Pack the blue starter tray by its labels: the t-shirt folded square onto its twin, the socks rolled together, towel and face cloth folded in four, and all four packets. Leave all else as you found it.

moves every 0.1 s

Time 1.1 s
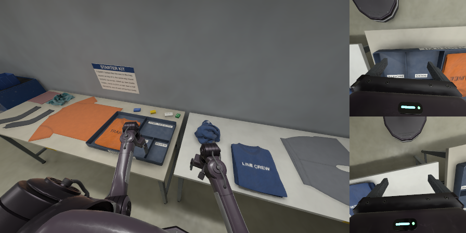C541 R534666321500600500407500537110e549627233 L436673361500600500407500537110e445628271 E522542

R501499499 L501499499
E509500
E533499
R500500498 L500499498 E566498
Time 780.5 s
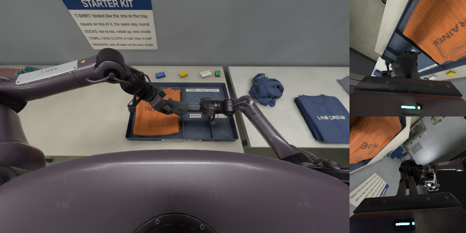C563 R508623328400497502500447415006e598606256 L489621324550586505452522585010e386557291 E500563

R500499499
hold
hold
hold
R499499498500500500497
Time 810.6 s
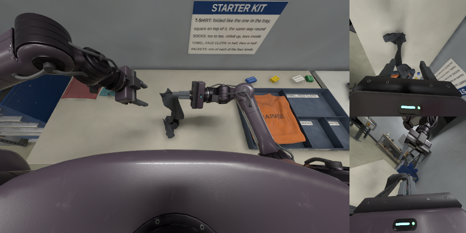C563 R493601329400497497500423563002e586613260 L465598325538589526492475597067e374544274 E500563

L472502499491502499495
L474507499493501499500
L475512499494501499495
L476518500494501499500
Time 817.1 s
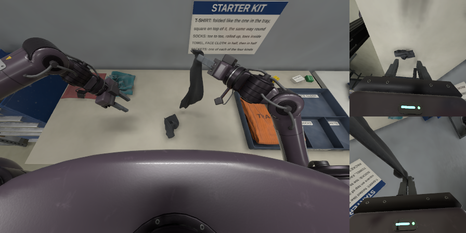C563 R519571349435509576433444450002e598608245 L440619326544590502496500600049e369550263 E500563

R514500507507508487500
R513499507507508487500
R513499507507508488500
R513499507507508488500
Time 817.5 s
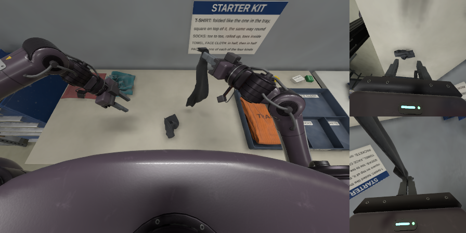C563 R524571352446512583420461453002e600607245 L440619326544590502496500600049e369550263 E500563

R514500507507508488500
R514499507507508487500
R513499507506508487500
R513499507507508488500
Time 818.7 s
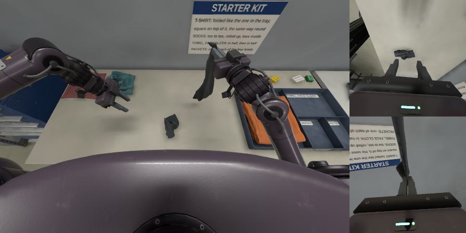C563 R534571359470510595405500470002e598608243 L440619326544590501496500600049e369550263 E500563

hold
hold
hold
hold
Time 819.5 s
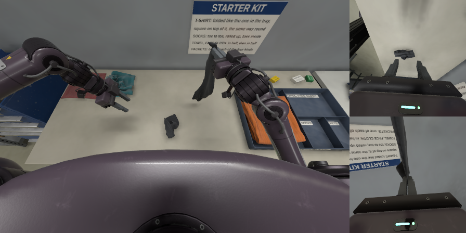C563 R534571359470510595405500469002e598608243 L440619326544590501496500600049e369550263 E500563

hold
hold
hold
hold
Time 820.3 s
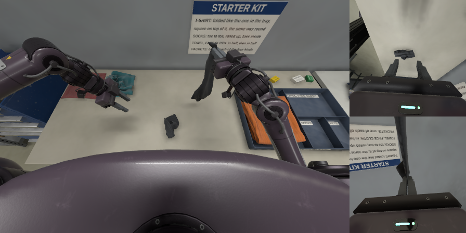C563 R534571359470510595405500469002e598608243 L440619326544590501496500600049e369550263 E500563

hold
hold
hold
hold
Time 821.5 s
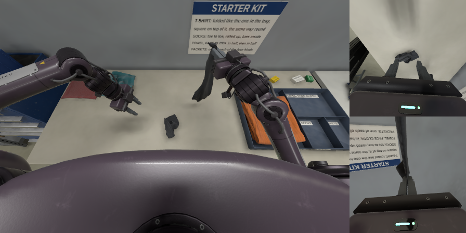C563 R534572359470510595405500470002e598608243 L451628326536593503524488596045e373552272 E500563

L518516499506513504500
L517516499507513504496
L517516499507513504500
L517516500507513504500
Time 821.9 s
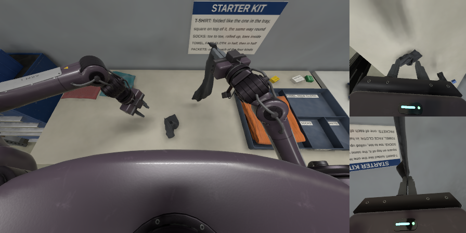C563 R534572359470510595405500470002e598608243 L457635326531595505541482590041e377555280 E500563

L517516499506514505500
L516516499505514506500
L516516500505513506496e517503521
L516516500505513506500
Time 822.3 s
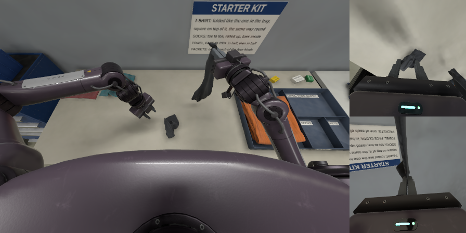C563 R534572359470510595405500470002e598608243 L465643327525597506560480577037e384557289 E500563

L516516500505514505500
L515516499505514505500
L515516499505513506500
L515516499505513506500
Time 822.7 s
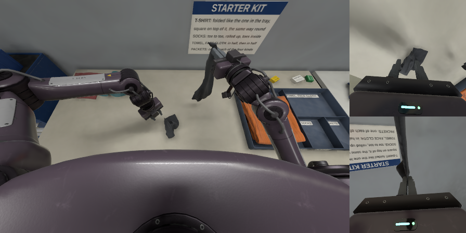C563 R534571359470510595405500470002e598608243 L472651327517598509578481559037e393559297 E500563

L514517499505513506496
L514517500506513506500
L514516499505513505495
L511512499504511504500
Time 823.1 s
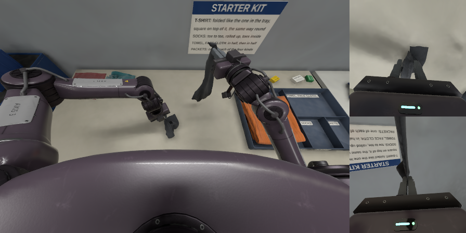C563 R534571359470510595405500470002e598608243 L478658327511598514590484541032e402563303 E500563

L507509499503508503500
L504504499
L500501499
L499499499500500500500
hold
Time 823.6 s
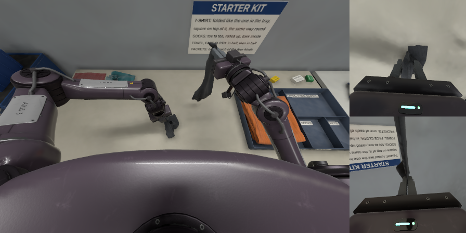C563 R534571359470510595405500469002e598608243 L480660327510598515592486536032e405564304 E500563

L500500499
L500504500
L499509501
L499513502
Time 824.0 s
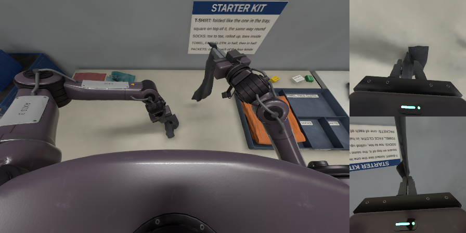C563 R534571359470510595405500469002e598608243 L480663328509598515592486536032e406565304 E500563

L500517503
L500519504e507506502
L500518504501500500497
L500514503
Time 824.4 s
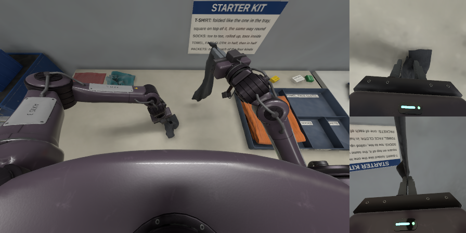C563 R534571359470510595405499469002e598608243 L480671330509598515592486536032e408568305 E500563

L499510501500500500500
L499505500
hold
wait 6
L498500499
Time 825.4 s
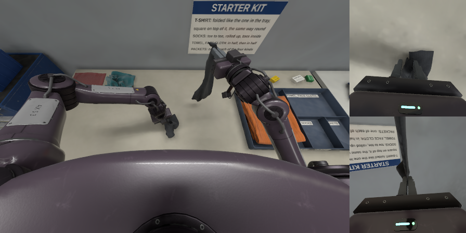C563 R534571359470510595405500469002e598608243 L480673330509598515592486536029e409569305 E500563

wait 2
L499499499
hold
L500499499500500500483
hold
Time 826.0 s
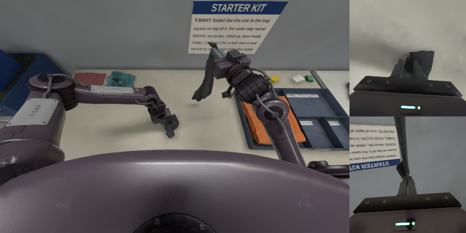C563 R534571359470510595405500469002e598608243 L480673330509598515592486536029e409569305 E500563

hold
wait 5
L499499499500500500495
hold
hold
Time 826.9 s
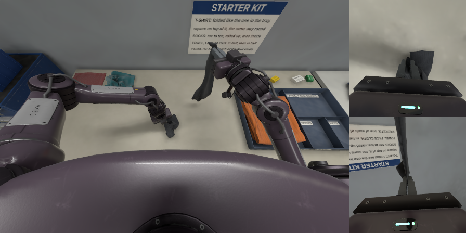C563 R534571359470510595405500469002e598608243 L480673330509598515592486536012e409569305 E500563

hold
hold
L499500499500500500497
hold
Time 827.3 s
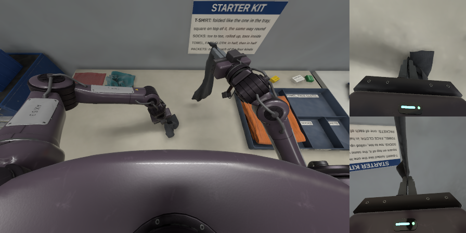C563 R534571359470510595405500469002e598608243 L480673330509598515592486536004e409569305 E500563

hold
hold
hold
L501492499503502502500
L501484499505504504500
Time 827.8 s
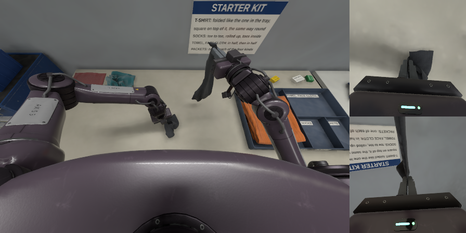C563 R534571359470510595405500469002e598608243 L480671330508598517593487534004e409569305 E500563

L502476498507506506500
L502470498508507508500
L502468498509508509500
L501468499509508509500
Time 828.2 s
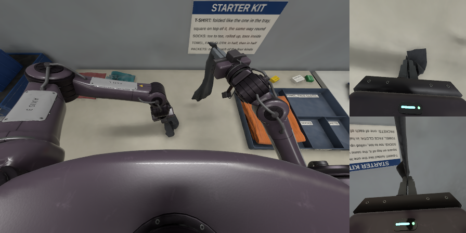C563 R534571359470510595405500469002e598608243 L481660330500596527597493524004e413563308 E500563

L501468500510508507500
L500468500510509505500e510473507
L499468502511510503500e505468505
L498468505512510500500e494472500
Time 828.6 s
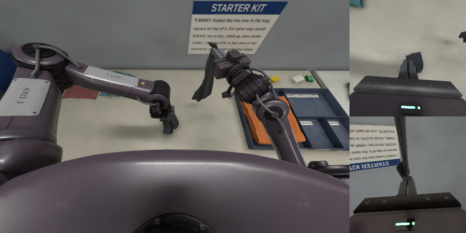C563 R534571359470510595405499469002e598608243 L481644331498590545600498508004e416552311 E500563

L498469507512510499500
L498469510512510499500
L497469513512510499500
R500499499500500499500 L497469514512511499500e473490489
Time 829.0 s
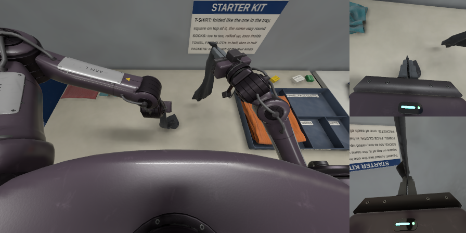C563 R534571359470510595405500469002e598608244 L480630336507580560600497492004e410543308 E500563

L498469515512511499500e471492486
R499500498 L498469515512511499500
L498469514512511499500
L498468514512510499500
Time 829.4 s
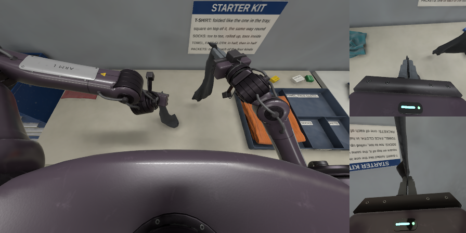C563 R534571359470510595405500469002e598608243 L479619342517570570597499477004e397539301 E500563

L498469513511509497500
L498469513511507496500
L498469513511507495500
L498469514510507495500e477496474
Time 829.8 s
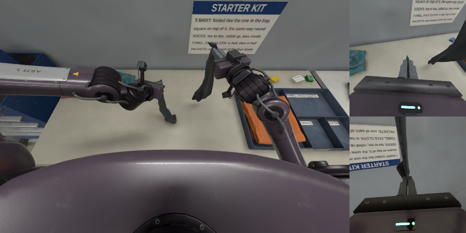C563 R534571359470510595405500469002e598608243 L478604350530555578594498465004e385537289 E500563

R500499499 L498469514510506495500e481497476
L499468514511506495500e484501479
L499468515511507495500
L498469515511507495500
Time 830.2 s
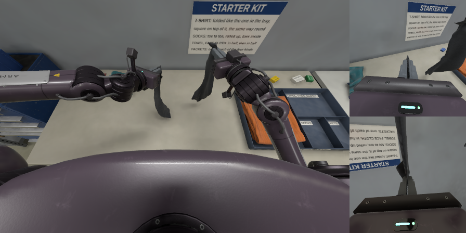C563 R534572359470510595405500469002e598608243 L478592356540541582590498457004e377537280 E500563

L497470515511506495500
L498469515511506495500
L498469516510506495500
L498470515510506495500
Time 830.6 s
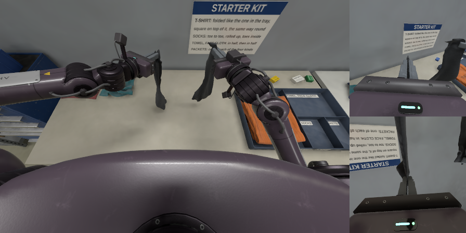C563 R534571359470510595405500469002e598608243 L477579363550525583586499449004e374539274 E500563

L498476512508505496500
L499483508506504497500e500498500
L499490504
hold
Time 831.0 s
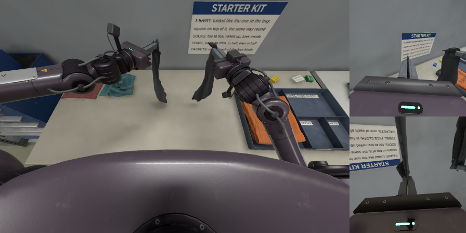C563 R534572359470510595405500469002e598608243 L476571367555515582583500444004e373539273 E500563

hold
hold
hold
hold
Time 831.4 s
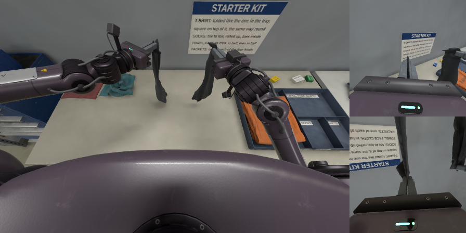C563 R534572359470510595405500469002e598608243 L476571367555515582583500444004e373539273 E500563

L501500498
hold
hold
L501499499
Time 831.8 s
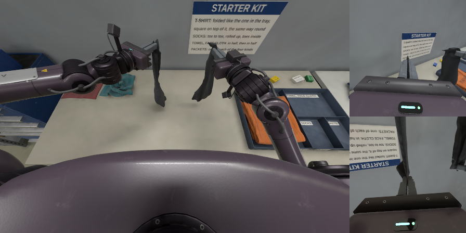C563 R534572359470510595405500469002e598608243 L476572367555515582583500444004e373539273 E500563

hold
hold
hold
hold
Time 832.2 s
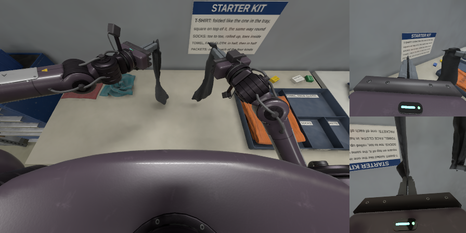C563 R534572359470510595405500469002e598608243 L476572367555515582583500444004e374539273 E500563

hold
hold
hold
hold
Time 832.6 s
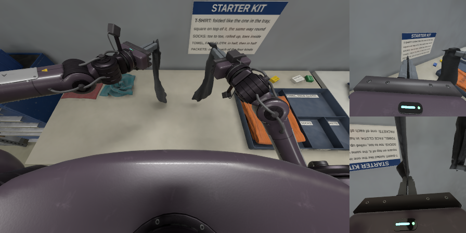C563 R534572359470510595405500469002e598608243 L476572367555515582583500444004e374539273 E500563

hold
hold
hold
hold
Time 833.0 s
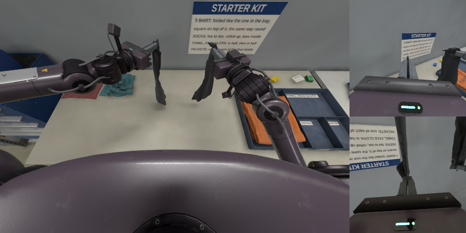C563 R534572359470510595405500469002e598608243 L476572367555515582583500444004e374539273 E500563

hold
hold
hold
hold
